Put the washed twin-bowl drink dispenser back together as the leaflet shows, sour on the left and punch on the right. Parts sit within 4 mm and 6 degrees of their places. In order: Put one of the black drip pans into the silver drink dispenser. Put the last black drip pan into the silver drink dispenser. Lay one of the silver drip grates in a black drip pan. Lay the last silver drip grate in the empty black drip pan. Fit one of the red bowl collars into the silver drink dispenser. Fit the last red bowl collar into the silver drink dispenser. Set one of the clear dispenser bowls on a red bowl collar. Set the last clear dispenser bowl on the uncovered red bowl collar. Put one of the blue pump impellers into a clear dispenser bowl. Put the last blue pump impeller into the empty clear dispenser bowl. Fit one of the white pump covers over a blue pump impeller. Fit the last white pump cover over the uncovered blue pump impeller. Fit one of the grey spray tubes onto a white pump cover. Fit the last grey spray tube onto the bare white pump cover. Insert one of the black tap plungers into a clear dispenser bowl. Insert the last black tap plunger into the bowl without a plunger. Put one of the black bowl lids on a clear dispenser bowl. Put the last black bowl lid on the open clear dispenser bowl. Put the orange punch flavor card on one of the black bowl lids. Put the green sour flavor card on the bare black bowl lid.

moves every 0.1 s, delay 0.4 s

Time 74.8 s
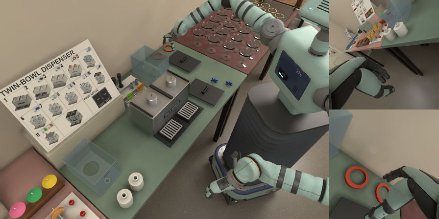C552 R507733566500600499439501580081t513491603i520585606m505588605e585647550 L547722323500600499594500534015t513475605i518447605m504447605e636660302

R501501510
hold
hold
R501498499
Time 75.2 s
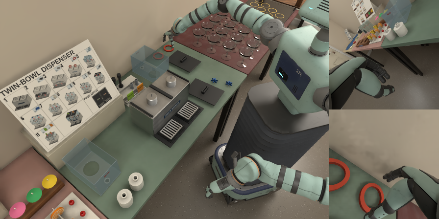C552 R508740582500600499439501580081t513491603i520586606m505588605e582653549 L547722323500600499594500534015t513475605i518447605m504447605e636660302

R501499499
R502504498
R503509497501500500500
R503513498
R502516499
R501514499
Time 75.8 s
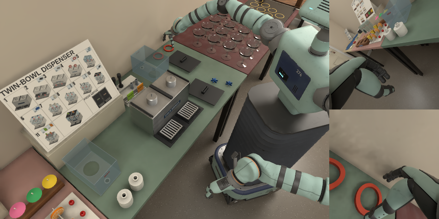C552 R508740584500600500440500580081t513491603i520586605m505588605e582655549 L547722323500600499594500534015t513475605i518447605m504447605e636660302

R501510500500500500500
hold
R502499499
R502499499
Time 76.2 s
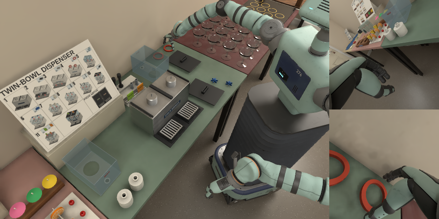C552 R508747583500600500439500580081t513491603i520586605m505588605e580659548 L547722323500600499594500534015t513475605i518447605m504447605e636660302

hold
Rt500507501i500499500m500497500
Rt500509501i500493500m500491500
R501499500t500508501i500490500m500488500
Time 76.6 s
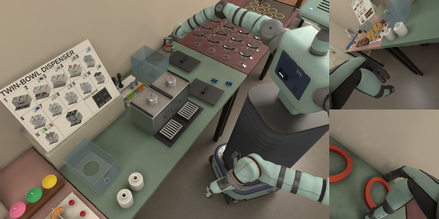C552 R508749583500600500439500580081t513491603i520586605m505588605e580661547 L547722323500600499594500534015t513475605i518447605m504447605e636660302

Rt500506500m500489500
Rt500501500i500503499m500494500
Rt500504501i500501500m500500501
Rt500509501i500497500m500498500
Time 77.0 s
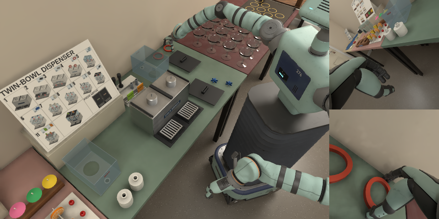C552 R508749584500600501439500580072t513498604i520581606m505584605e580661547 L547722323500600499594500534015t513475605i518447605m504447605e636660302

Rt500514501i500494501m500495501
Rt500514501i500494501m500493500
Rt500513500
hold
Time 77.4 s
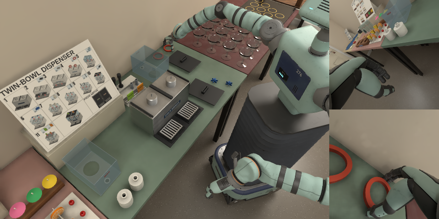C552 R508749584500600501439499580068t513499605i520580605m505579605e580661547 L547722323500600499594500534015t513475605i518447605m504447605e636660302

hold
hold
hold
hold
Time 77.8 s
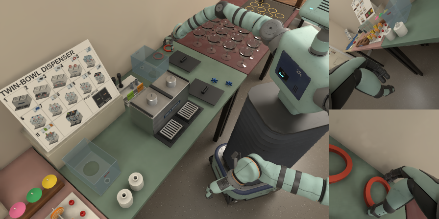C552 R508749584500600501439499580065t513501605i520579606m505579605e579661547 L547722323500600499594500534015t513475605i518447605m504447605e636660302

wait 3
R501498499
R502493498
R502488496
R501483487
R500480477
R499475469500499500500
R498470462
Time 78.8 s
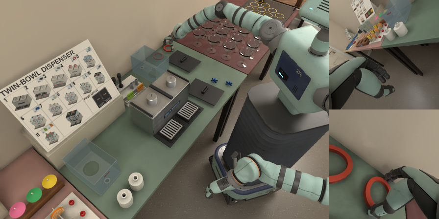C552 R508749583500600500439500580065t513501605i520579606m505579605e580660547 L547722323500600499594500534015t513475605i518447605m504447605e636660302

R496467460499498500500
R494465460499497500500
R493465460500496499500
R494466461500496499500e498487496
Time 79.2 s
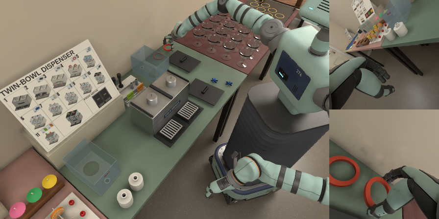C552 R508741574500600501439499579065t513501605i520579606m505579605e582653549 L547722323500600499594500534015t513475605i518447605m504447605e636660302

R495466460499496500500e496488495
R496466459499496500500e496490495
R497468459500496500500e495491494
R499469458500496500500
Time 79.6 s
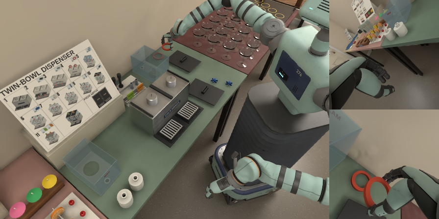C552 R505726557500600501436500577065t513501605i520579606m505579605e585645550 L547722323500600499594500534015t513475605i518447605m504447605e636660302

R501471456499495500500
R502472455499495500500
R504475455500496499500
R505476454500496499500
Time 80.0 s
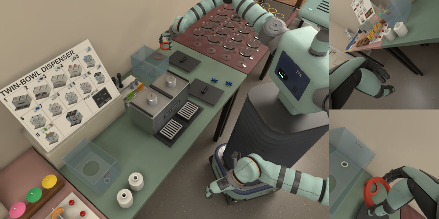C552 R503712539500600500431500573065t513501605i520579606m505579605e584640548 L547722323500600499594500534015t513475605i518447605m504447605e636660302

R506478454500496500500
R507479453500496500500
R507481452500497500500e482491479
R507483452499497500500e481489475
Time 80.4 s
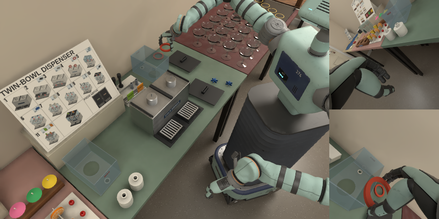C552 R503700519500600500426500568065t513501605i520579606m505579605e581637545 L547722323500600499594500534015t513475605i518447605m504447605e636660302

R507485451
R506488451
R505492453500499500500
R504498455
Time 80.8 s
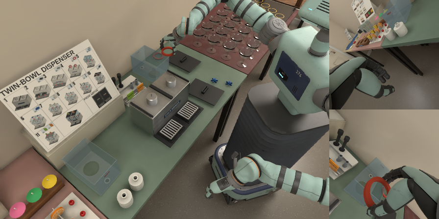C552 R506692498500600500423500563065t513501605i520579606m505579605e574633538 L547722323500600499594500534015t513475605i518447605m504447605e636660302

R503505463t501513501
R502511472
R501517480
R502522486
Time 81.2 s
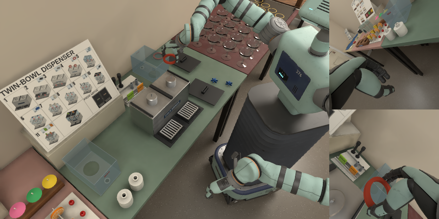C552 R508687476500600500421500562065t513501605i520579606m505579605e566629525 L547722323500600499594500534015t513475605i518447605m504447605e636660302

R501521493
R501517498
R501509501
hold
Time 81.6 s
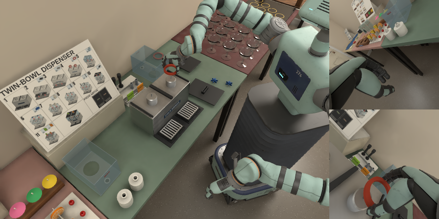C552 R508692462500600500421500561065t513501605i520579606m505579605e560630513 L547722323500600500594500534015t513475605i518447605m504447605e636660302

hold
hold
hold
R502499500499500500500
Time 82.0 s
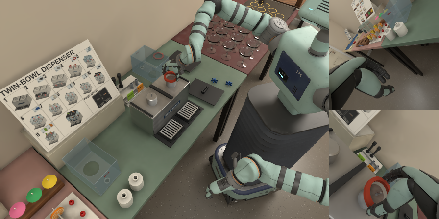C552 R508700460500600500421500561065t513501605i520579606m505579605e558634511 L547722323500600500594500534015t513475605i518447605m504447605e636660302

R502501500
R502502501
R501503501
R501504501
R501504501
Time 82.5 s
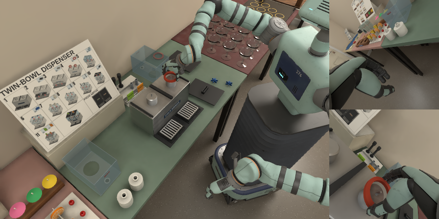C552 R509700460500600499421500561065t513501605i520579606m505579605e558634511 L547722323500600500594500534015t513475605i518447605m504447605e636660302

R501504501
R501504501
R501504501
R501504501
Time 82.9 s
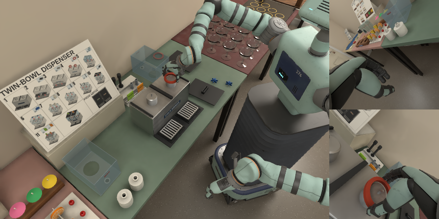C552 R509702460500600499421501561065t513501605i520579606m505579605e558635511 L547722323500600500594500534015t513475605i518447605m504447605e636660302

R501504501
R501503501
R501503501
R501504501
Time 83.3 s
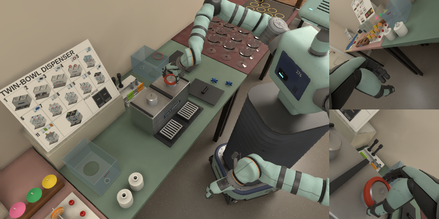C552 R509704460500600499421501561065t513501605i520579606m505579605e557636511 L547722323500600500594500534015t513475605i518447605m504447605e636660302

R501504501
R502504501
R502504500
R501504500
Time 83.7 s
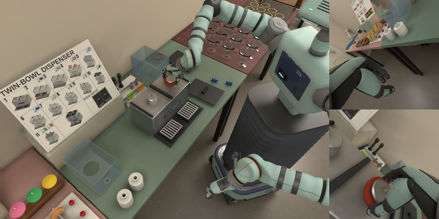C552 R509707460500600499421500561065t513501605i520579606m505579605e557638511 L547722323500600500594500534015t513475605i518447605m504447605e636660302

R501504501
R501504501t499512500i499493500m500492500
R501504501
R501503501
